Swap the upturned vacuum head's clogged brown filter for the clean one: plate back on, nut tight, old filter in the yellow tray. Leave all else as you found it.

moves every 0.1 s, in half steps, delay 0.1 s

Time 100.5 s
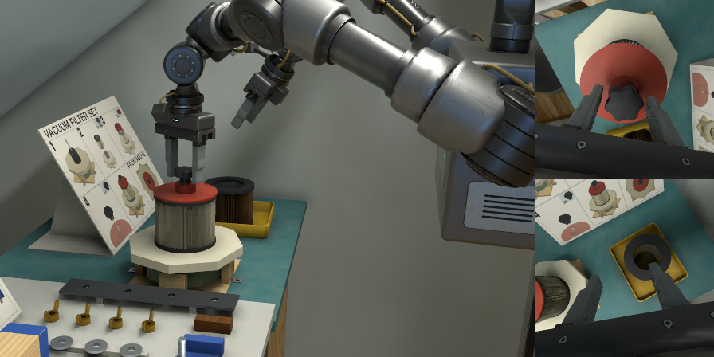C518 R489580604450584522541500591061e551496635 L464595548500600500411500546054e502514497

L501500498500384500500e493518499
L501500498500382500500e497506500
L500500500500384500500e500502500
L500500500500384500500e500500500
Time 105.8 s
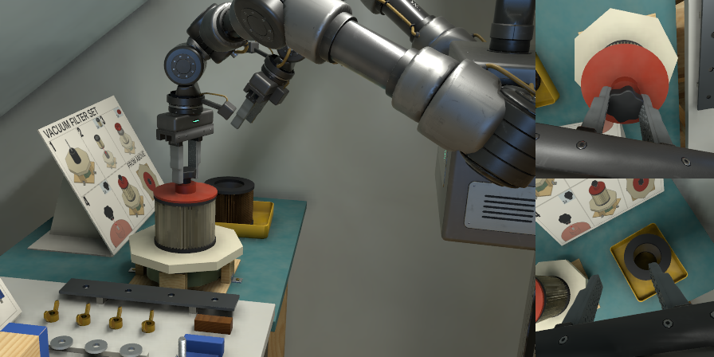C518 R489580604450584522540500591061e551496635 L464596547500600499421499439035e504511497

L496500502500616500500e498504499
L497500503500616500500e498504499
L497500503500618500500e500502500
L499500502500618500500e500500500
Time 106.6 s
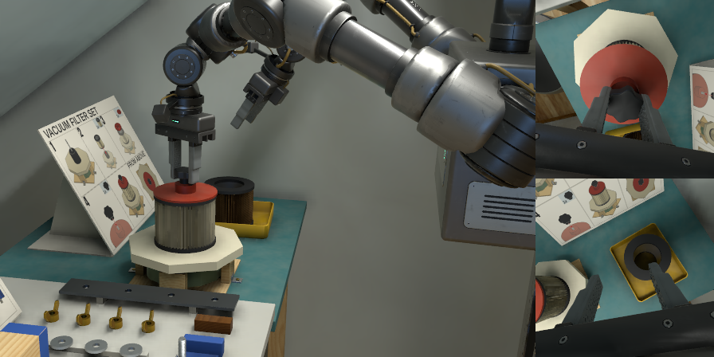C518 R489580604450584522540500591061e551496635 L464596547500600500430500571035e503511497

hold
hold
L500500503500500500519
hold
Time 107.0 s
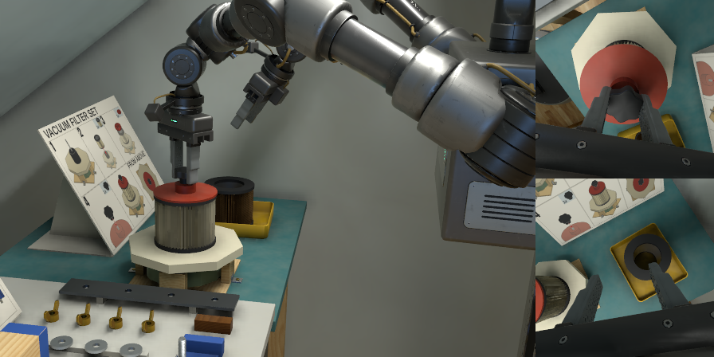C518 R489580604450584522540500591061e551496635 L464596547500600500431500573036e504511497

hold
hold
L500500497500494500500
L500498497500464500500
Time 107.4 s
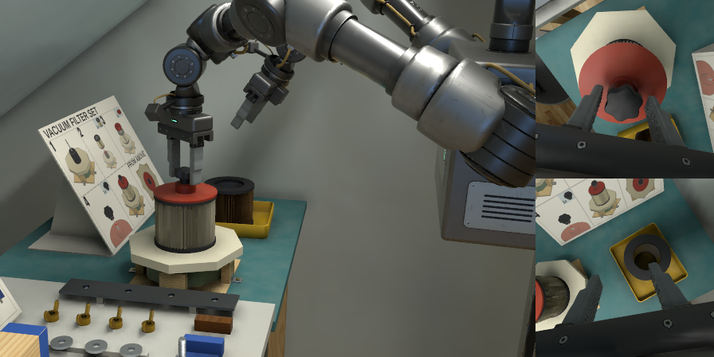C518 R489580604450584522541500591061e551496635 L464596548500600500430500572054e504511497

L500498500500430500500
L500500500500404500500
L500502500500390500500
L501500498500384500500
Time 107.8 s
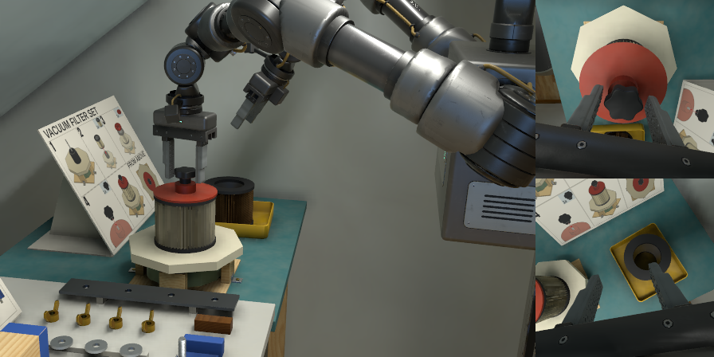C518 R489580604450584522540500591061e551496635 L464596548500600500400500507054e502515497

L501500498500384500500e494514500
L500500500500384500500e499506502
L500500500500382500500e502500501
L502500501500382500500e502500501
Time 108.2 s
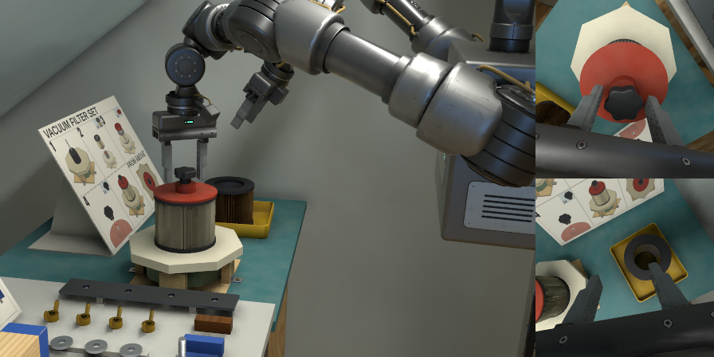C518 R489580604450584522540500591061e551496635 L464596547500600500421500439054e501517497

L500498500500384500500e502500501
L500498500500384500500e500500500
L501500498500382500500e500500500
L501500498500382500500e500498500
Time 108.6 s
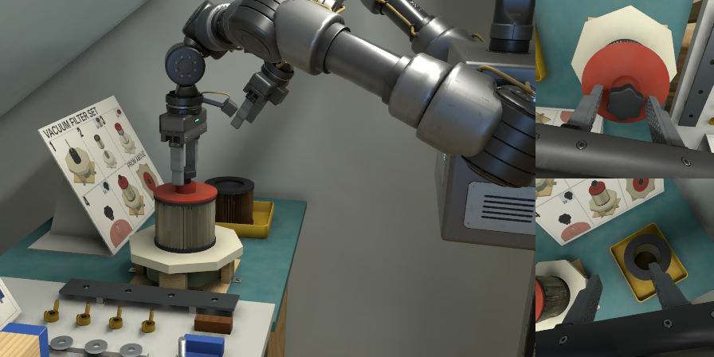C518 R489580604450584522540500591061e551496635 L464596547500600500491500400054e501517497

L500500500500382500500e500500500
L500498500500382500500e500500503
L500500500500382500500e502500501
L500500500500382500500e500502500
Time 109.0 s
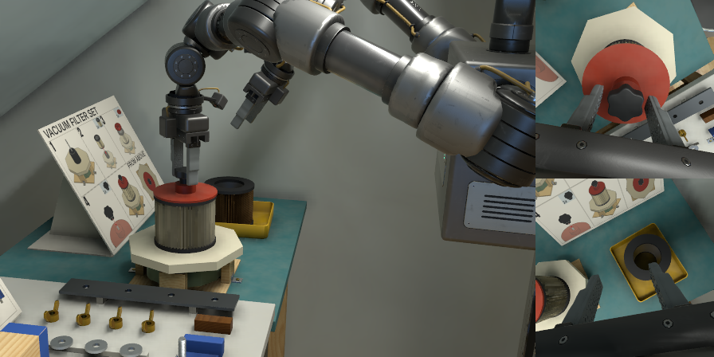C518 R489580604450584522540500591061e551496635 L464596547500600500576500435054e501517497

L500500500500384500500e500500500
L501500498500384500500e498498499
L501500498500384500500e498500499
L500500500500382500500e500502500
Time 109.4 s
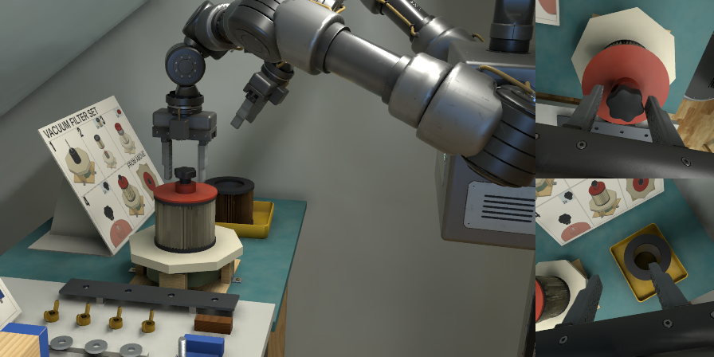C518 R489580604450584522541500591061e551496635 L464596547500600500600500502054e501517497

L500500500501382498500e500500500
L500500500501382498500e500496500
L500498500500384500500e498502499
L500498500500394500500e497506500
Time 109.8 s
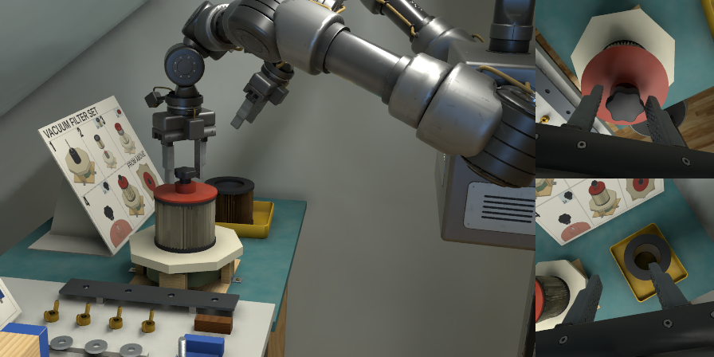C518 R489580604450584522540500591061e551496635 L464596548500600500558500581054e501517497

L500500500500408500500
L500500500500446500500
L501502498500478500500
hold
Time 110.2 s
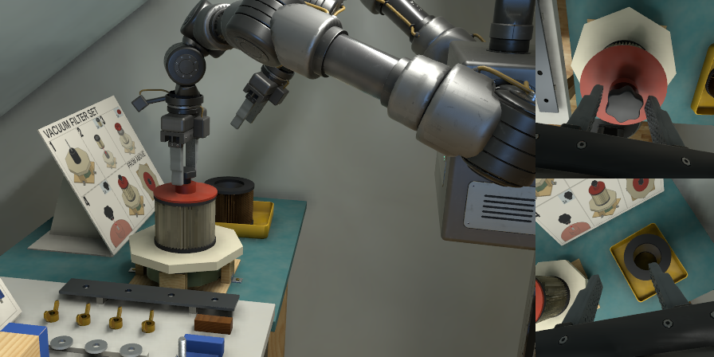C518 R489580604450584522540500591061e551496635 L464596548500600500528500596054e500518497

hold
hold
L500500500500500500460
L500498500500500500460
L500498500500500500460
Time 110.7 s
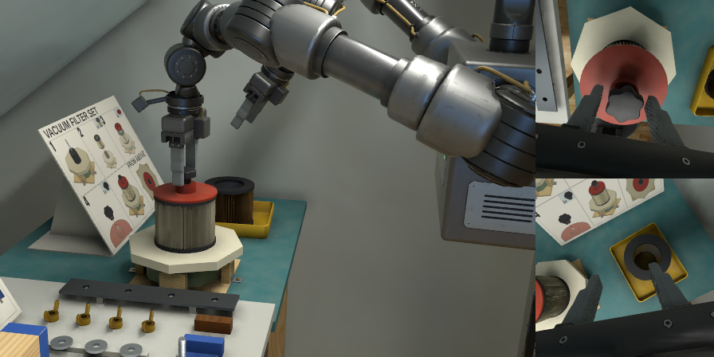C518 R489580604450584522540500591061e551496635 L464596547500600500528500596043e500519497

L500500500500500500460
L500500500500500500490
L500500500500500500490
L500500500500516500490
L500500500500542500500
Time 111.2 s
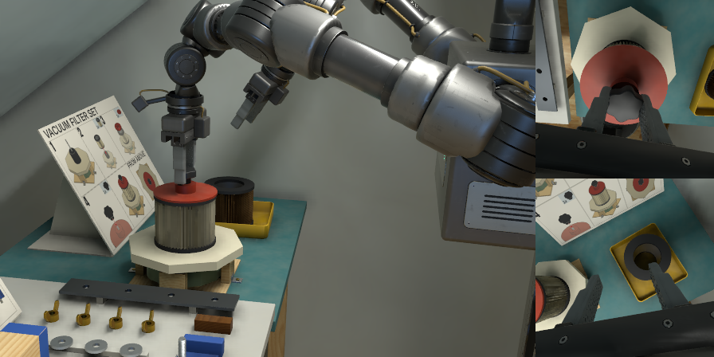C518 R489580604450584522540500591061e551496635 L464596547500600500529500596035e500518497

L500500500500572500500
L500500500500596500500e511474499
L500500500500610500500
L500500500500614500500
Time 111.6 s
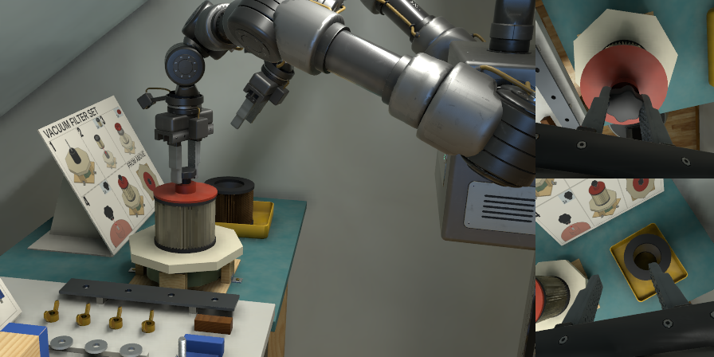C518 R489580604450584522540500591061e551496635 L464596548500600500575500566035e502514497

L500500500500614500500
L498500499500616500500e504492501
L498500499500616500500e500500497
L498500499500616500500e500500497
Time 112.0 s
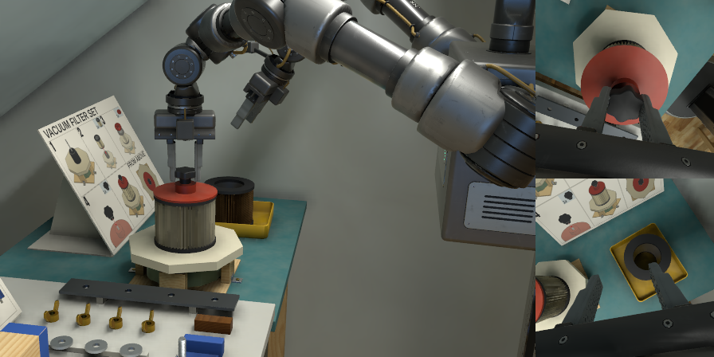C518 R489580604450584522540500591061e551496635 L464596548500600500600500490035e503512497

L498500499500614500500e500500500
L498500499500616500500e498502499
L498500499500616500500e498502499
L497500500500616500500e500504500
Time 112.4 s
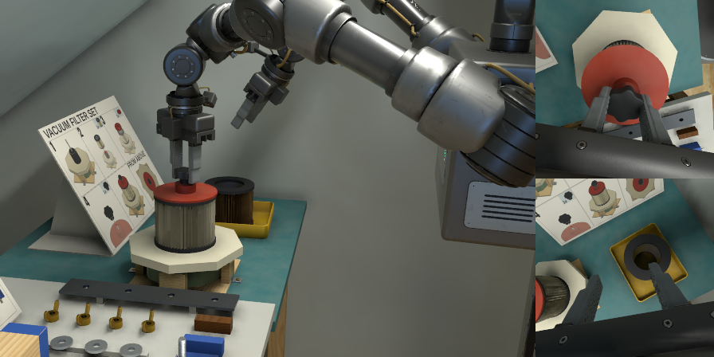C518 R489580604450584522541500591061e551496635 L464596547500600500560499420035e503512497

L497500500500614500500
L497500500500614500500e501498498
L497500500500616500500e498502496
L497500500500616500500e497504497
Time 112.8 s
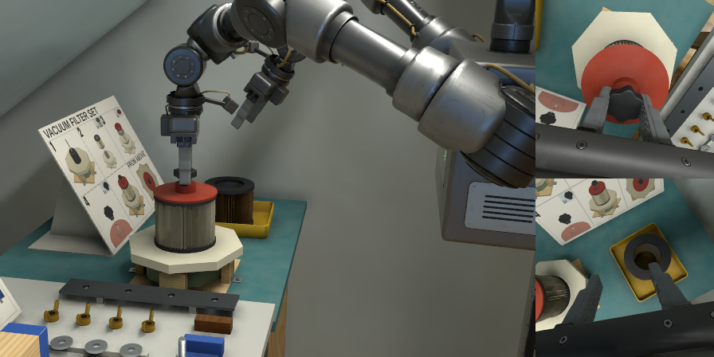C518 R489579604450584522540500591061e551496635 L464596547500600499484499401035e503512497

L497500500500618500500e498502499
L497500500500616500500
L497500500500616500500e501498498
L499500502500616500500e498504499
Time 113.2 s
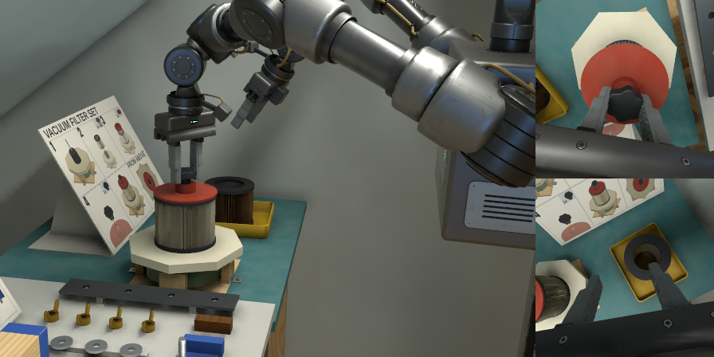C518 R489580604450584522540500591061e551496635 L464596547500600499416499445035e504511497

L499500502500616500500e498504499
L499500502500616500500e500500500
L499500502500608500500
L499500502500590500500e500500500
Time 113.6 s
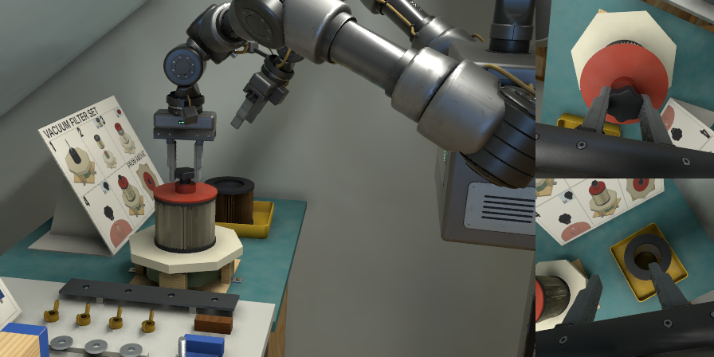C518 R489580604450584522540500591061e551496635 L464596547500600500403500522035e503511497

L499500502500564500500
L499500502500534500500
hold
hold
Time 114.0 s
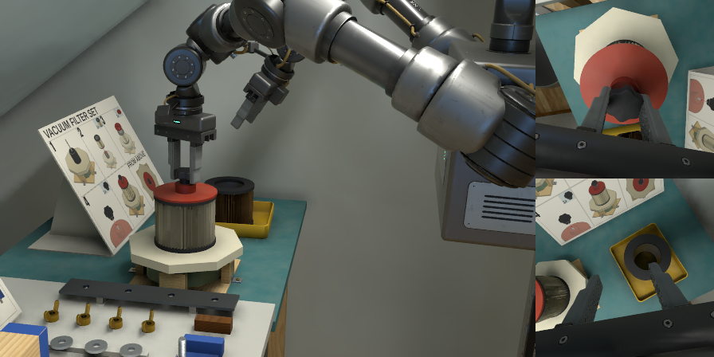C518 R489580604450584522540500591061e551496635 L464596547500600500416500554036e503511497

L499500502500508500534
hold
hold
hold
hold
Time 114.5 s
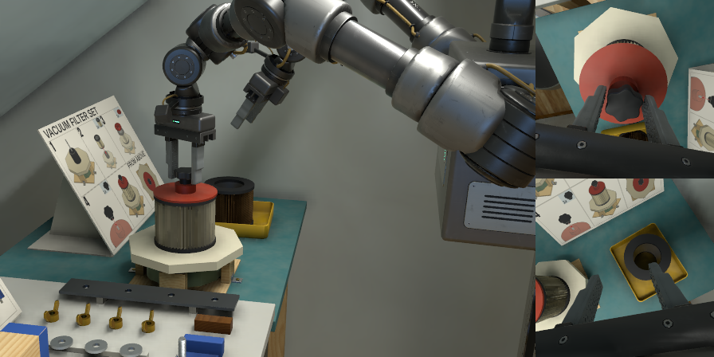C518 R489580604450584522541500591061e551496635 L464596548500600500417500556061e504511497

hold
L501496498
L501476498
L504456495502500501500
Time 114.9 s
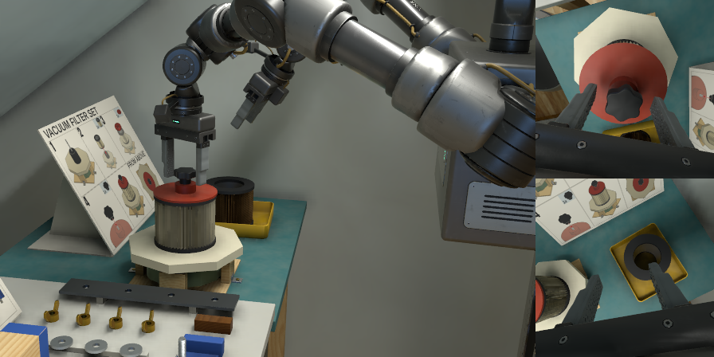C518 R489580604450584522540500591061e551496635 L464595547500600500418500557070e504510497

L515446476506498508500
L532450451511498515500e481440394
L546468429514500523500e467456355
L555486415518500529500e468472345
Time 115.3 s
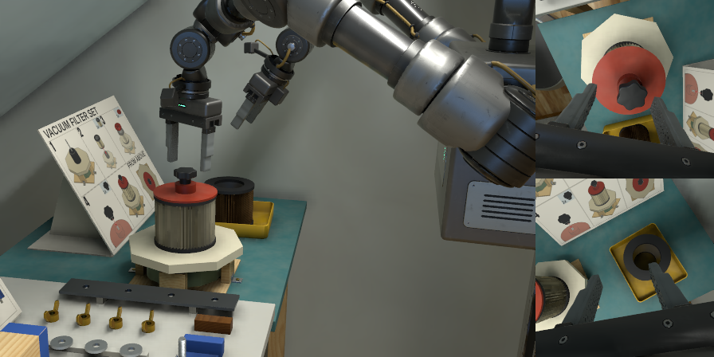C518 R489580604450584522540500591061e551496635 L468586541492600505418491556070e501500478

L560498412520500528500
L563500412520502528500
L563500412518502529500
L561500415517500526500
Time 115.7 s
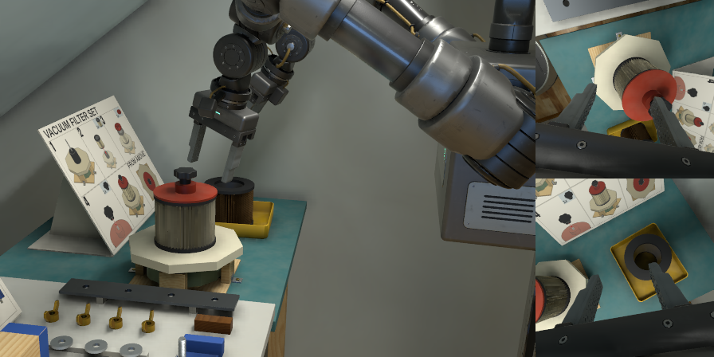C518 R489580604450584522540500591061e551496635 L482585521468593520424463553070e499496451

L549500431514500520500
L535502451511500515500
L518502476
L507502492500500503500
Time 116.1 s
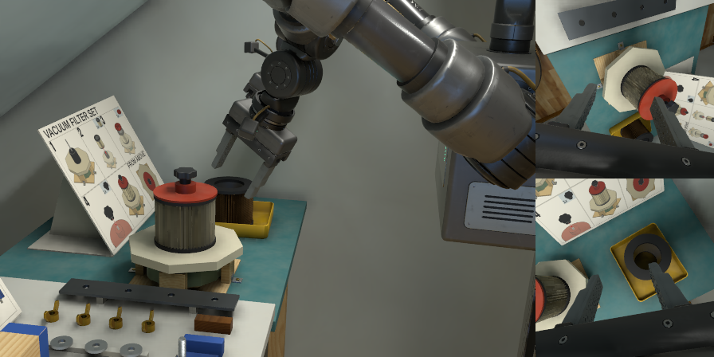C518 R489580604450584522540500591061e551496635 L489585510458586528429450549070e501494441

hold
hold
L501500498498500499500
hold
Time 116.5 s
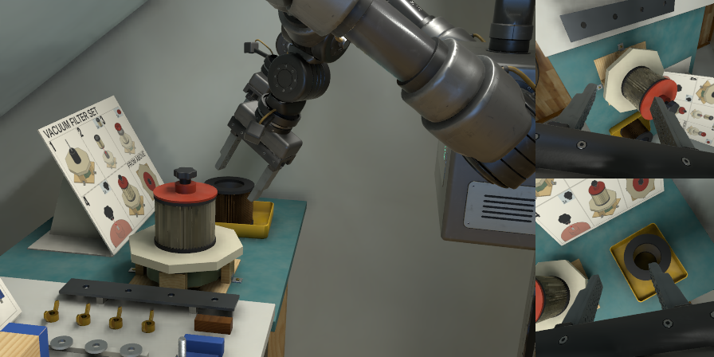C518 R489580604450584522540500591061e551496635 L489585510458586528429449549070e501494441

hold
hold
hold
hold
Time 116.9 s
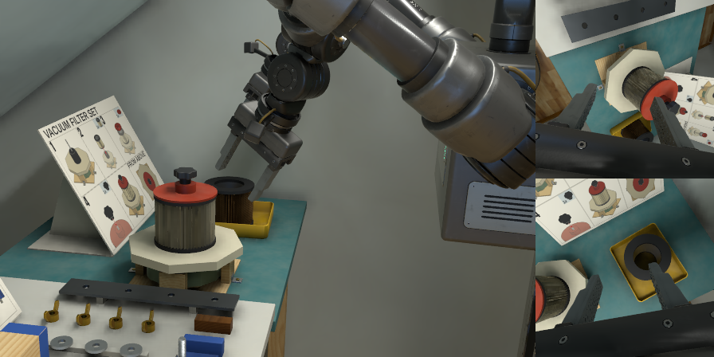C518 R489580604450584522540500591061e551496635 L489585510458587527429450549070e501494441

hold
hold
hold
hold
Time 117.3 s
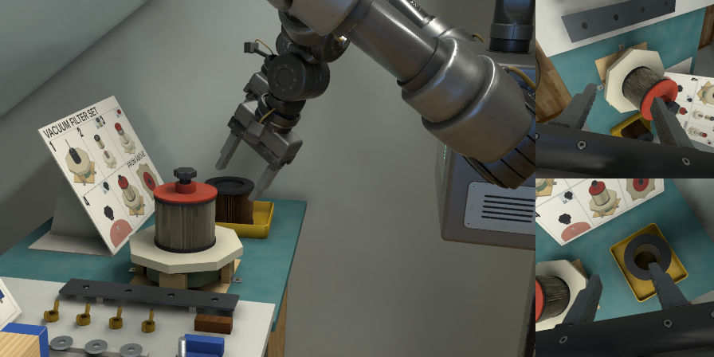C518 R489580604450584522540500591061e551496635 L489585510458587527429450549070e501494441

done
